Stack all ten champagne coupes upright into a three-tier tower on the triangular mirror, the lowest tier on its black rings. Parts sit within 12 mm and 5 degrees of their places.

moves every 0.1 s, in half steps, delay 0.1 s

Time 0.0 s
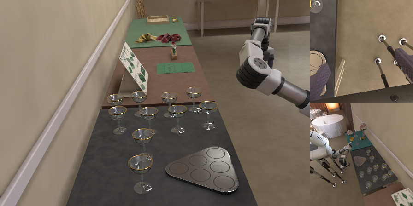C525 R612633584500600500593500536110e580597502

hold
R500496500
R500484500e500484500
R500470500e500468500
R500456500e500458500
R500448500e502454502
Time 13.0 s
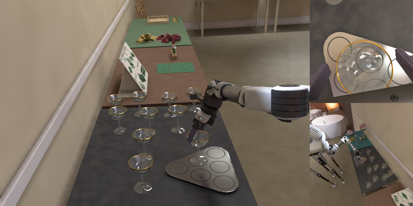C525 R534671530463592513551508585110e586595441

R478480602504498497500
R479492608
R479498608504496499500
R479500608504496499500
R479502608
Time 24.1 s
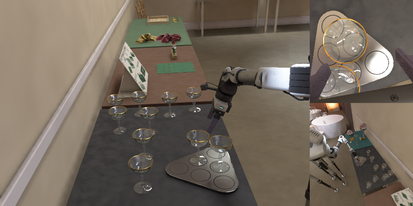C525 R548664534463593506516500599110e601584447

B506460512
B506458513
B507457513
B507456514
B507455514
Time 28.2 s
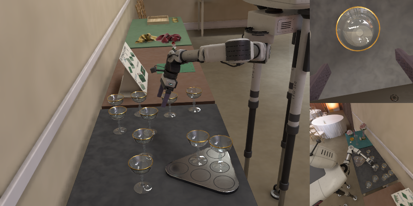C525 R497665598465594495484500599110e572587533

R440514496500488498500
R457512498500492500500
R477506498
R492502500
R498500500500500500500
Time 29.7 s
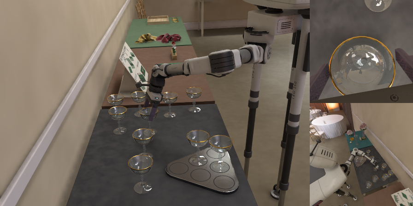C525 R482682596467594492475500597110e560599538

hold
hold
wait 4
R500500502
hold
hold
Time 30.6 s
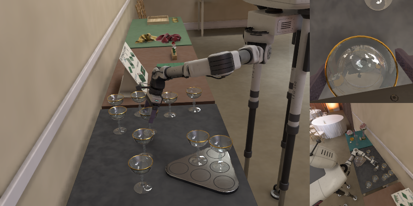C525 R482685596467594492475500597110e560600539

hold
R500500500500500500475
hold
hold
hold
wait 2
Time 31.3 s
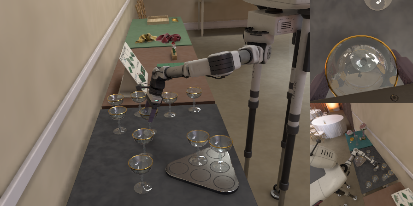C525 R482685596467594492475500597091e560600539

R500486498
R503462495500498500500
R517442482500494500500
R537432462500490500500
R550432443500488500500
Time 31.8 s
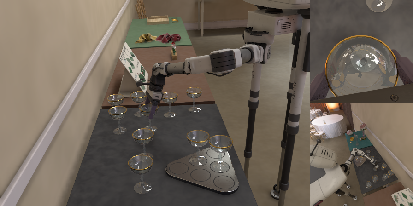C525 R483678595467594491473500596091e563596537

R556436434500486500500
R559442429500486500500
R558444425500486500500
R556444423500486498500e590478470
R554444422500486498500e590498470
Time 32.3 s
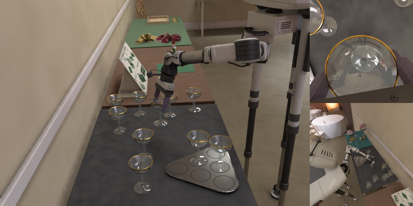C525 R498661577468594487462499592091e584584528

R551446420500486500500e591498476
R549448417500488500500
R546448415500488500500
R544450414500486500500
R543454410500486498500
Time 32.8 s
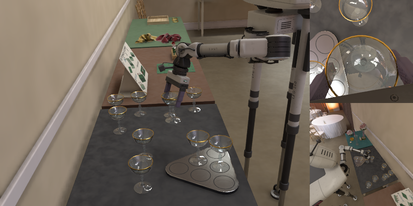C525 R512647556470594484451499587091e609582523

R540458406500486498500
R538462405500486500500
R536468403500486500500
R531476400498488500500
R528486396498488500500
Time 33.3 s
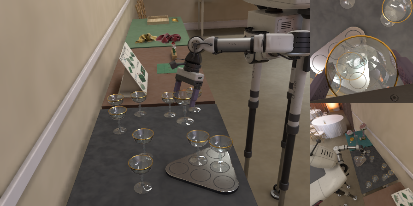C525 R523636531473594480440500580091e627580523

R526498395500486500500
R522508396500486500500
R518530405498486500500
R513560422498486500500
R509582441500488500500
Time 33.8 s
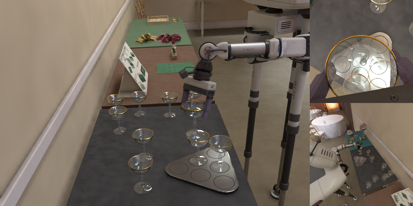C525 R529637503475594477431500572091e634584523

R505598464500488500500
R502600481498488500500
R499596496498488500500
R500582502500490500500
R500564502500492500500
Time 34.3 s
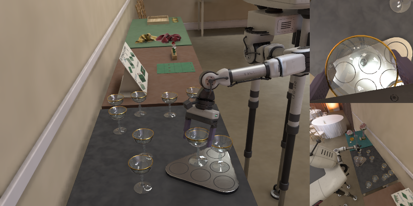C525 R531662494478594474423500564091e633595520

R500538500
R500516502500498500500
hold
hold
hold
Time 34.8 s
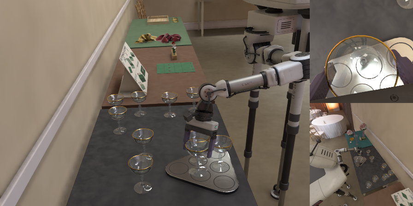C525 R531671494479594473421500561091e631600519

R506508511
R512520520
R515526525
R513528526
R510526520
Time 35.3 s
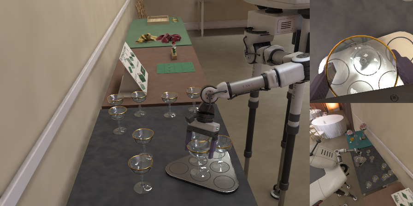C525 R533676498479594473421500561091e633601519

R509524513502500500500
R503518505
R500514502
hold
hold
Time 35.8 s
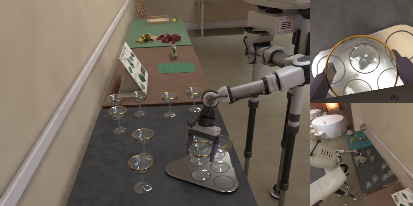C525 R534681500479594474421500561091e634604519

hold
R500502500500500500519
hold
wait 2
R500500500
hold
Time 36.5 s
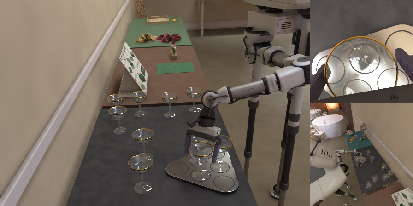C525 R534681500479594474421500561110e634604519

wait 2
R500470500
R496440503
R480426514500508500500
R457430531500518500500
R434448548498524500500
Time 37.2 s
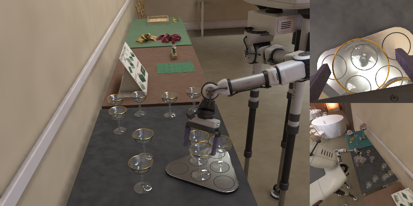C525 R533671502479594474422500562110e634599520

R418468559498528500500
R411482565500528500500
R411490565500528500500
R411496567500528502500
R409502567500528502500
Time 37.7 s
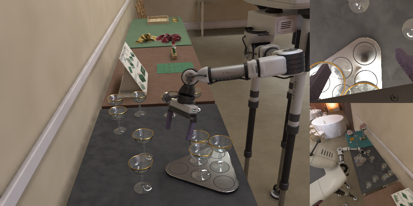C525 R512662517473594479440500580110e617595519

R409510567498528502500
R411518565498528502500
R416522562500528500500
R422522558500526500500
R436518549498522502500
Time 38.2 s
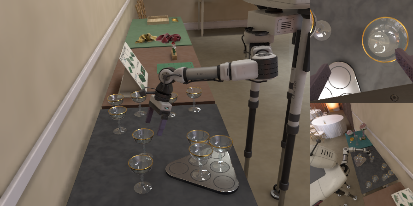C525 R486666536468594488465500594110e590601522

R454514536500516502500
R477506519500508502500
R493502505
hold
hold
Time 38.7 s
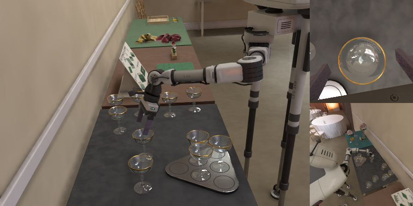C525 R477669542466593490474500597110e584603524

R497524496
R495548493
R493560495
R495556497
R498546498
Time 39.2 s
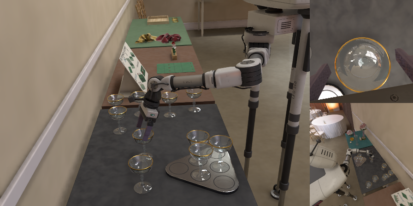C525 R476677542465593491474500597110e583607524

R498534500
R498520500
hold
hold
hold
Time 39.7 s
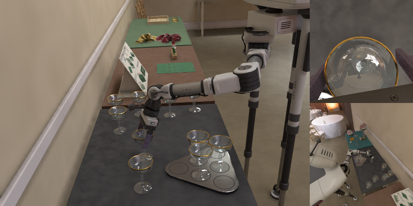C525 R476685541465593490474500596110e582611525

R500498500500500500475
hold
hold
hold
hold
hold
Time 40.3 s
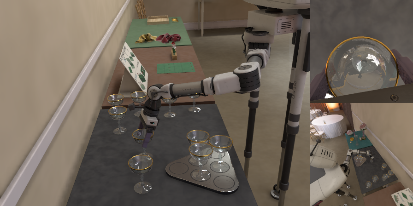C525 R476684541465593490474500596093e582611524

R502488498
R505464495
R522446479500502500500
R550448455500504500500
R569458435500504500500
R577472427500504500500
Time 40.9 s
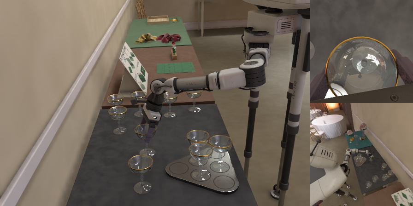C525 R481675537465593491475500597093e589606522

R575482428500504500500
R572490431
R562496441500502498500e568506493
R550498455
R531498471500502500500
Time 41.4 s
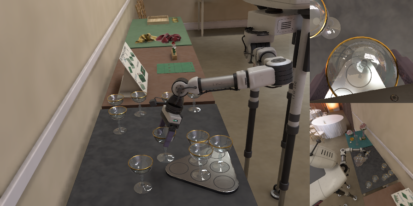C525 R500671518465593492478500598093e611604518

R512498487
hold
R500500500
hold
R506504501
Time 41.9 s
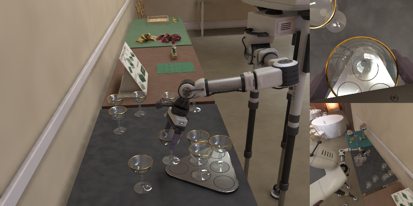C525 R504671515465593492479500598093e615605518

R516516501
R526526499502500498500
R530528496
R524528497
R516526499
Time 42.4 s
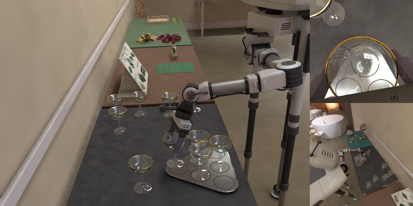C525 R509676514466594493479500598093e619607518

R510522500
R506518501
R502510500
hold
R500502500
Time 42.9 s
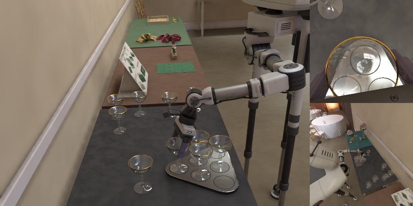C525 R512681514466594493479500598093e621610517

hold
hold
R500500500
hold
hold
hold
R500500500500500500517
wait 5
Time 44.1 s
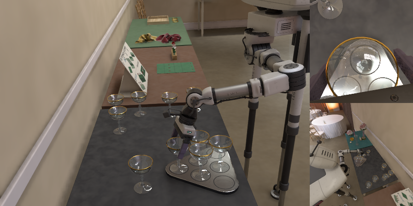C525 R512681514465594493479500598110e621610517

hold
hold
R500476500
R498450498
R488436492500492500500
R476440484500482500500
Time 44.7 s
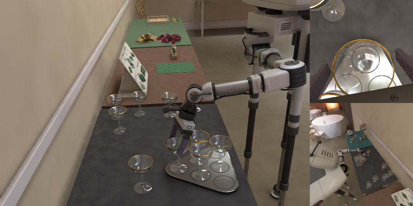C525 R512674514466594492478500598110e621607518

R458458472500474502500
R443476460498470502500
R436490458498468500500
R434496458498466500500
R434500458498466502500
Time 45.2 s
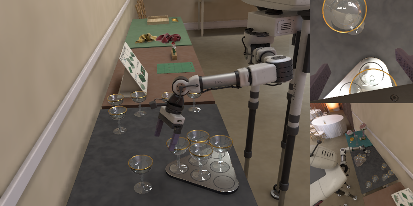C525 R498666505468593483454500589110e609602518

R436504458498466502500
R436508458498466502500
R439510459496466503500
R448514466496472501500
R462514473498478500500
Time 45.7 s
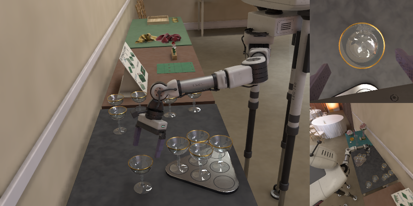C525 R481667494473593473429500570110e588604523

R480508484
R495504493498496500500
hold
hold
R495524493
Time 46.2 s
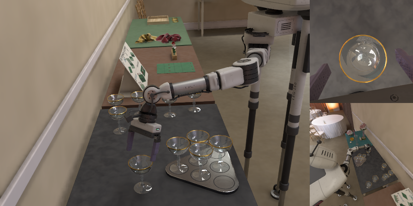C525 R478669491476592471424500565110e580605525

R491546487
R492558489
R495556493
R497548496
R498534498
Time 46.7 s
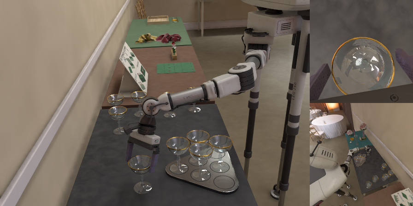C525 R476681489476592471424500565110e578612526

R498518498
hold
hold
hold
R500500500500500500475
hold
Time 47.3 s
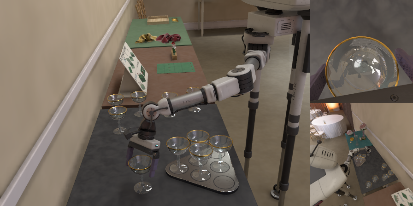C525 R476685488476592471424500565110e577614527

hold
hold
hold
hold
R502486500500498500500
R505462497500496500500
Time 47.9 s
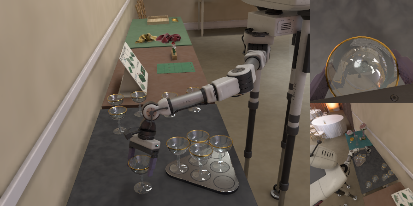C525 R476685488476592471424500565093e577614527

R522438487500490500500
R546424474500482502500
R568424464500476502500
R580430460500474500500
R584436463500476498500
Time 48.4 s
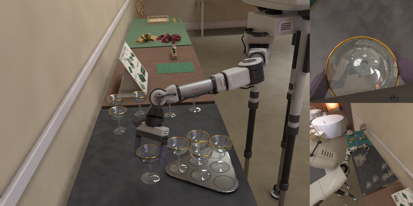C525 R487668483479592467415500553093e585605524

R585438467502476500500
R590438472502474500500
R593438475500474500500
R594440481500476500500
R597444487500476498500
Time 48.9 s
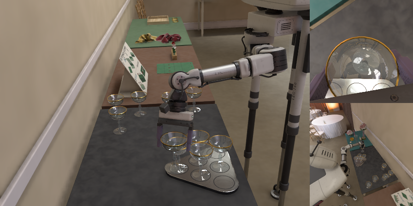C525 R511651475487592463405499532093e604593520

R600448490500474498500
R601454496502474500500
R607464505502476500500
R608478511500476500500e589480515
R606502518500474500500e589514509
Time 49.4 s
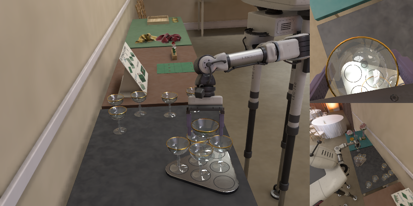C525 R538639474496592461400500510093e625583523

R598530521502474500500e581530506
R581560518502476500500
R560586516500476500500
R537598513500476498500
R520598508502478498500
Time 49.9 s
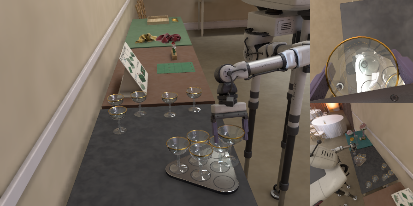C525 R560653479505592462401500487093e644588525

R507584505502482500500
R502564502500486500500
R500538500500490500500
R500516500
hold
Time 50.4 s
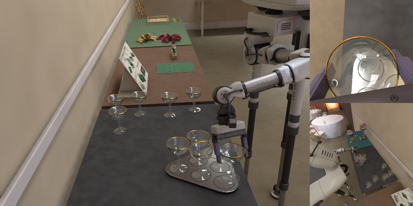C525 R561671480511592463404500473093e641597522

hold
hold
R494510511
R490522522
R487528527
R487528525
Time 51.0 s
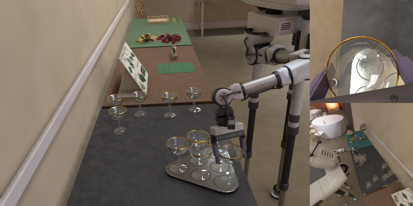C525 R560673482511592463404500473093e640599521

R488528521
R493526514500500502500
R497518507
R500512502
hold
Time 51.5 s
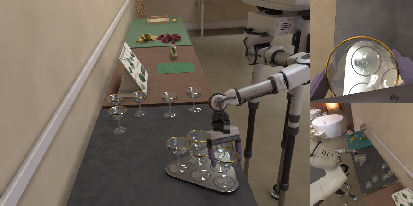C525 R558680486510592463404500473093e639602520

R498502500
hold
hold
R500502500498500500517
hold
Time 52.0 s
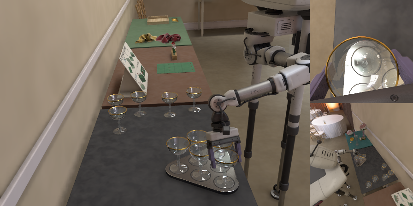C525 R558681487510592463404500473093e638603520

hold
hold
hold
R500500500
hold
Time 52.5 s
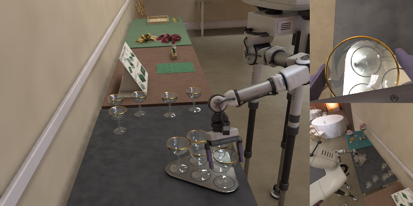C525 R558681487510592463404500473110e638603520

hold
R500470500
R496440503500502500500
R482428520502512500500
R464436542502522502500
R447458562502530502500
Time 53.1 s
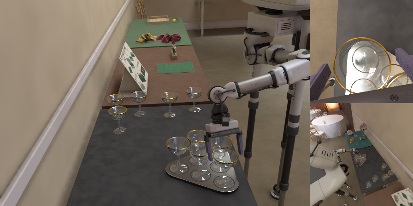C525 R556671488509592463403500477110e639597521

R438478576502536500500
R433490585502538500500
R436494588502538500500
R439496592504538499500
R443494593504538499500
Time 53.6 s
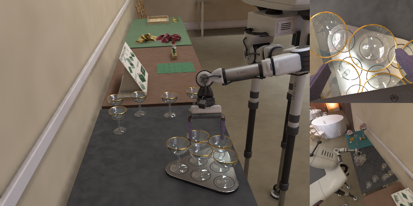C525 R539664511495593463401500513110e628593520

R447494594504536499500
R450496596502536500500
R455496599502538500500
R459496602502538500500
R466496603504538499500
